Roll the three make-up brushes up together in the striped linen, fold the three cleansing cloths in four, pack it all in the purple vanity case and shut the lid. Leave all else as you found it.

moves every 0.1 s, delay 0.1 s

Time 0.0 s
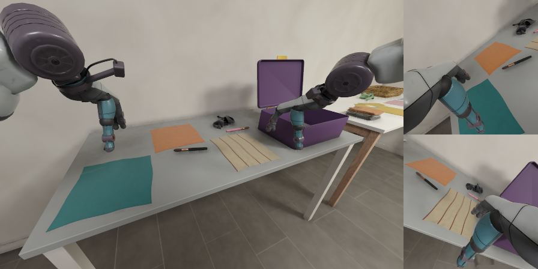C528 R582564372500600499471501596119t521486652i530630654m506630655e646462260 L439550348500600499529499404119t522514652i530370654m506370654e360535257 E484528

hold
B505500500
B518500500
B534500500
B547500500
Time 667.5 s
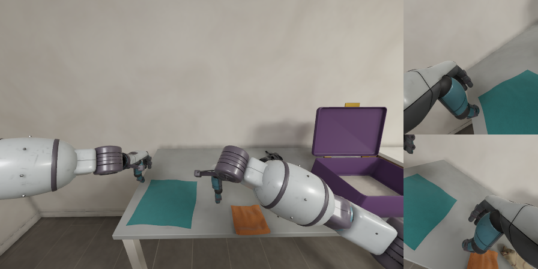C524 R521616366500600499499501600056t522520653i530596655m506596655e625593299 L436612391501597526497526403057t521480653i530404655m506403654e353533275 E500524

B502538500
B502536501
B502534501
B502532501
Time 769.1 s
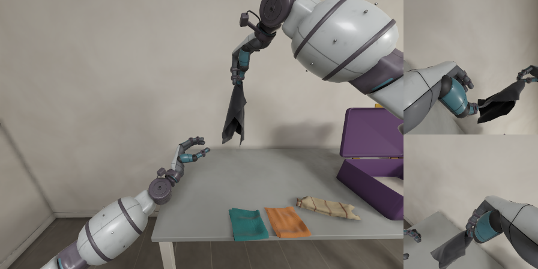C524 R541510407495598517475483595000t521554651i530566654m506564653e623524311 L506578394591473531537521409044t521474653i530410655m506410655e392624274 E500524

Le478465516
Le480462517
Le483463516
hold
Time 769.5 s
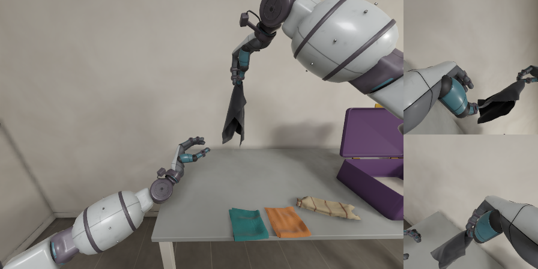C524 R541510407495598517475483595000t521554651i530566654m506564653e623524311 L506578394591473531537521409044t521474653i530410655m506410655e383610281 E500524

Le496491504
hold
hold
R500500500
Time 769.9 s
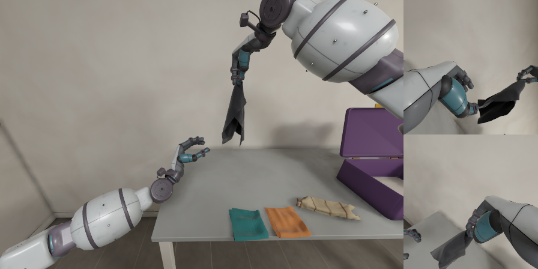C524 R541510407495598517475483595000t521554651i530566654m506564653e623524311 L506578394591474531537521409044t521474653i530410655m506410655e380604283 E500524

L502500500500499500500
L511501502502496498500
L520502504504492496500
L525504505505490496500
L526504505505489496500
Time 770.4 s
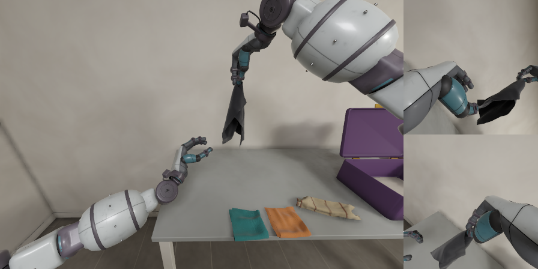C524 R541510408495598517475483595000t521554651i530566654m506564653e623524311 L510578395589470535542523412044t521474653i530410655m506410655e386608286 E500524

L526503504505489495500e538521511
L523503504505491495500
L514502502503495497500
L504501501501498499500
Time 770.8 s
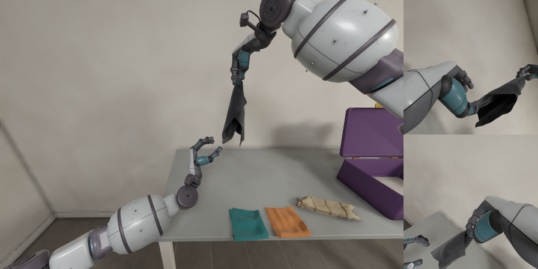C524 R541510407495598517475483595000t521554651i530566654m506564653e623524311 L520579398581462545556526421044t521474653i530410655m506410655e401616290 E500524

hold
hold
hold
L501500500
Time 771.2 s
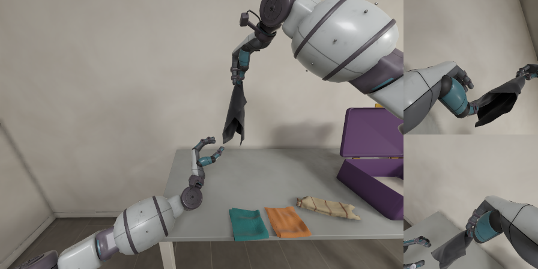C524 R541510407495598517475483595000t521554651i530566654m506564653e623524311 L521579398580461546558526423044t521474653i530410655m506410655e403617290 E500524

hold
hold
hold
hold
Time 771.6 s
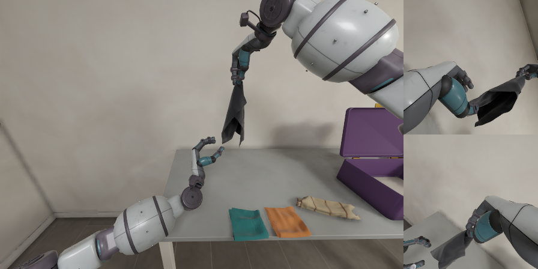C524 R541510407495598517475483595000t521554651i530566654m506564653e623524311 L521579398580461546557526423044t521474653i530410655m506410655e403617290 E500524

hold
hold
hold
hold
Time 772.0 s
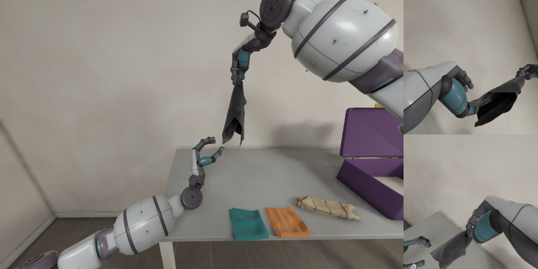C524 R541510407495598517475483595000t521554651i530566654m506564653e623524311 L521579398580461546557526422044t521474653i530410655m506410655e403617290 E500524

hold
hold
hold
hold
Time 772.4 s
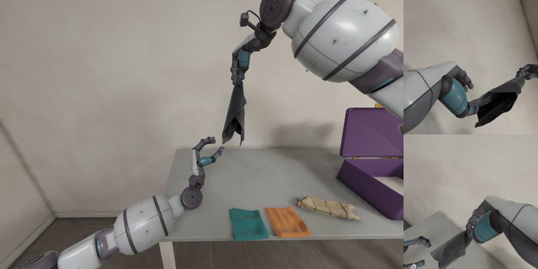C524 R541510407495598517475483595000t521554651i530566654m506564653e623524311 L521579398580461546557526422044t521474653i530410655m506410655e403617290 E500524

hold
hold
hold
hold
hold
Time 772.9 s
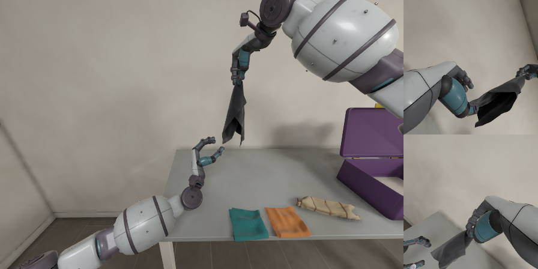C524 R541510407495598517475483595000t521554651i530566654m506564653e623524311 L521579398580461546557526422044t521474653i530410655m506410655e403617290 E500524

hold
L502499501
L506497503
L510495505
L512495506
L513495507
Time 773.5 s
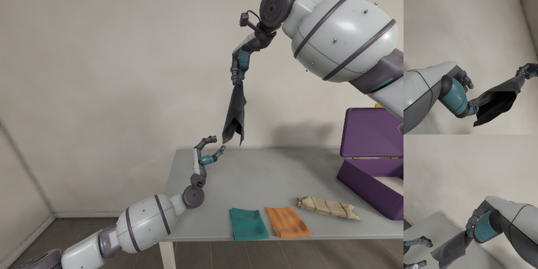C524 R541510407495598517475483595000t521554651i530566654m506564653e623524311 L523577399580461546557526422044t521474653i530410655m506410655e405617292 E500524

L513494507
L511494506
L508496504e507496506
L505497502
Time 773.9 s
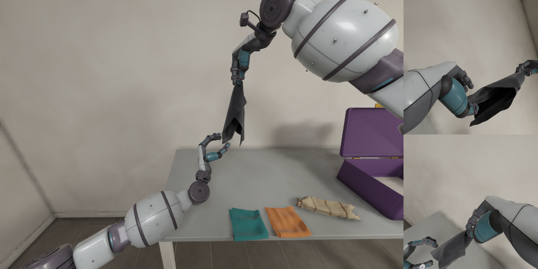C524 R541510407495598517475483595000t521554651i530566654m506564653e623524311 L528575402580461546557526422044t521474653i530410655m506410655e410617295 E500524

L503498502
L502500501
hold
Lt500498500i500503500m500503500
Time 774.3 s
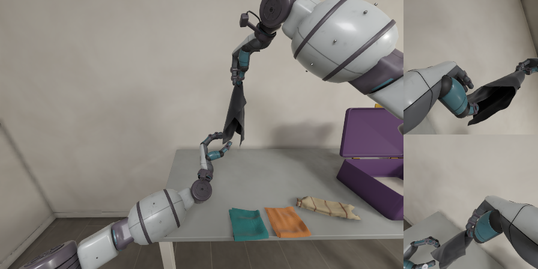C524 R541510408495598517475483595000t521554651i530566654m506564653e623524311 L530575403580461546557526422044t521474653i530410655m506410655e412616296 E500524

Lt500495500i500505500m500505500
Lt500494499i500505499m500503499
Lt500499500i500502500m500502500
Lt500498500i500503500m500503500
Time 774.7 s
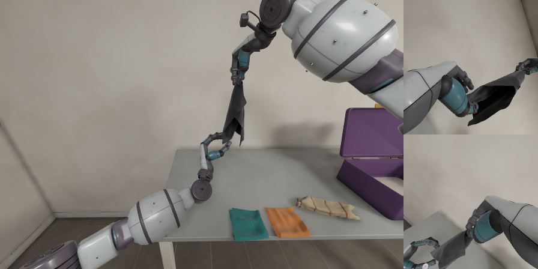C524 R541510408495598517475483595000t521554651i530566654m506564653e623524311 L530575403580461546557526422035t522469653i530415654m506414654e412616296 E500524

Lt500498500i500504500m500505500
Li500505500m500505500
Lt500497500
Lt500497500
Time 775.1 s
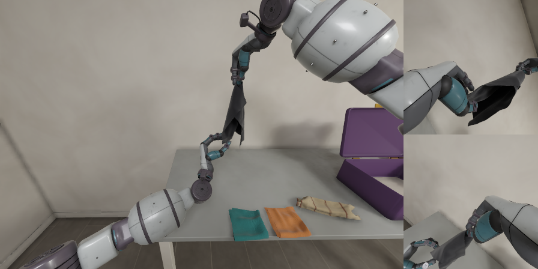C524 R541510408495598517475483595000t521554651i530566654m506564653e623524311 L530575403580461546557526422029t522468653i530419655m506419655e412616296 E500524

hold
Lt500497499i500503499m500502499
Lt500493498i500506498m500504498
Lt499499501i500501500m500502500
Lt499499501i500502501m500503501
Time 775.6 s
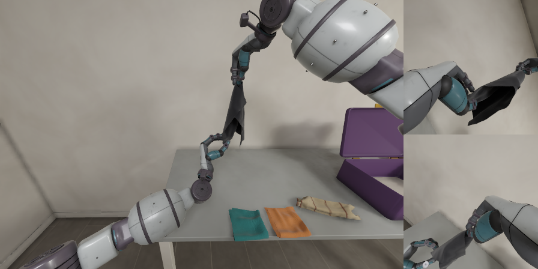C524 R541510408495598517475483595000t521554651i530566654m506564653e623524311 L530575403580461546557526422019t522462652i530424653m506422653e412616296 E500524

Lt500500501
Lt500499500i500499500m500501500
Lt501493499i500504499m500502499
Lt500499500i500501500m500501500
Lt500499500m500501500
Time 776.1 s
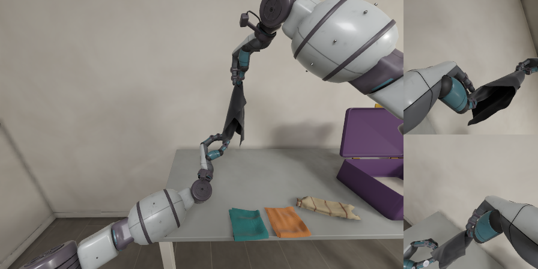C524 R541510408495598517475483595000t521554651i530566654m506564653e623524311 L530575403580461546557526422014t522459653i530425654m506424654e412616296 E500524

Lt500495499i500503499m500502499
Lt500500501i500501500m500501500
Lt500498500i500502500m500503500
Lt500498500i500502500m500501500
Lt499500500i500500501m500501500
Lt500498500i500501500m500501500
Lt501490497i500506498m500503499
Lt500499501i500502500m500502501
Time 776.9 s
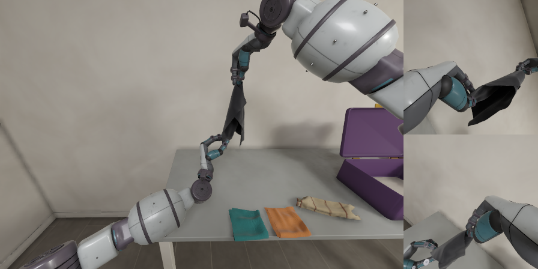C524 R541510408495598517475483595000t521554651i530566654m506564653e623524311 L530575403580461546557526422009t521457653i530427655m506427654e412616296 E500524

Lt500498501i500503501m500504501
Li500502501m500504501
Lt500496500i500505500m500506500
Lt500495500i500506500m500506500
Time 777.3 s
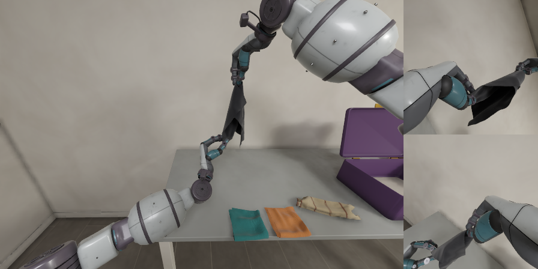C524 R541510408495598517475483595000t521554651i530566654m506564653e623524311 L530575403580461546557526422001t522453653i530432655m506431655e412616296 E500524

Li500506500m500506500
Lt500494499i500507498m500505499
Lt500492498i500508498m500502499
Lt501482494i499514495m501505497
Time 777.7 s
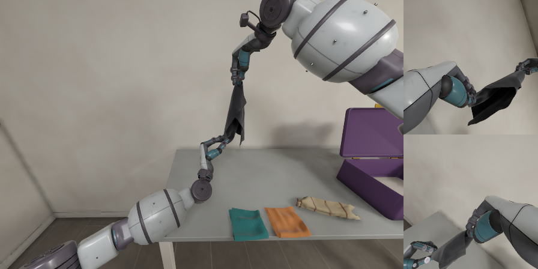C524 R541510408495598517475483595000t521554651i530566654m506564653e623524311 L530575403580461546557526422000t521452654i530434656m506438655e412616296 E500524

Lt503473490i498520492m501508496
Lt503470488i498522491m501509495
Lt504470488
hold
hold
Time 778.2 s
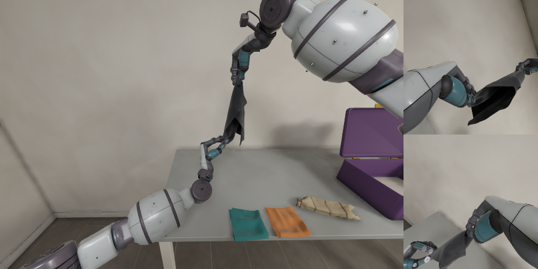C524 R541510408495598517475483595000t521554651i530566654m506564653e623524311 L530575403580461546557526422000t520451654i532436655m506438655e412616296 E500524

hold
hold
hold
hold
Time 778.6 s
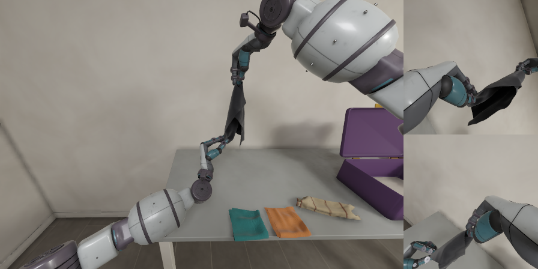C524 R541510408495598517475483595000t521554651i530566654m506564653e623524311 L530575403580461546557526422000t521451654i533437655m506439655e412616296 E500524

hold
Le507513492
Le515526484
Le520532480
Le522531479
